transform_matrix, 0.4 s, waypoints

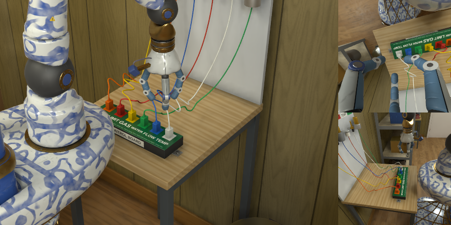R 315 -128 924, 1 0 -100, 70 71 0, 48, tips 0 -32 147, 28 16 147, -28 16 147. Camera -647 -910 1717, 65 52 -56, 62 -78 0
matrix: -0.715 0.699 0.008 0.315 0.699 0.715 -0.004 -0.128 -0.008 0.003 -1.000 0.924; gripper: 0.048; thumb: 0.000 -0.032 0.147; index: 0.028 0.016 0.147; middle: -0.028 0.016 0.147

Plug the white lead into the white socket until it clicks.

matrix: -0.716 0.698 0.000 0.309 0.698 0.716 -0.004 -0.130 -0.003 -0.003 -1.000 0.932; thumb: 0.000 -0.032 0.146; middle: -0.028 0.016 0.146
